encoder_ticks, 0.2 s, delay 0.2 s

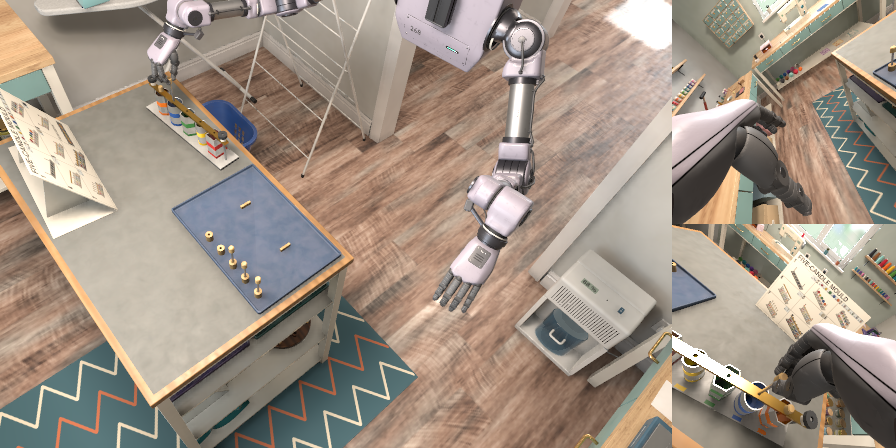R joints 20 55 69 63 -62 -16, 512 -666 197, 1 3 -100, 100 -6 1, 7, tips 15 36 125, 21 57 126, 5 58 125, -12 42 56, -28 40 51. L joints 32 28 98 28 -92 4, 592 425 293, 0 0 -100, -100 0 0, 96, tips 15 12 123, 26 -105 124, 5 -106 125, -16 -106 122, -40 -102 103. Torso joints 784. Base. Camera 1248 486 1292, -49 -30 -82, -62 78 9
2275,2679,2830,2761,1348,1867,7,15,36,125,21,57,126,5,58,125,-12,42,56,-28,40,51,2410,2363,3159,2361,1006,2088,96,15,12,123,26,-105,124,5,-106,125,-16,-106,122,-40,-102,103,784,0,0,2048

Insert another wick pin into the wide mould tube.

2277,2663,2810,2755,1361,1849,0,18,54,119,20,45,121,5,51,121,-12,43,56,-27,39,52,2410,2363,3159,2362,1006,2088,96,15,12,123,26,-105,124,5,-106,125,-16,-106,122,-40,-102,103,784,0,0,2048
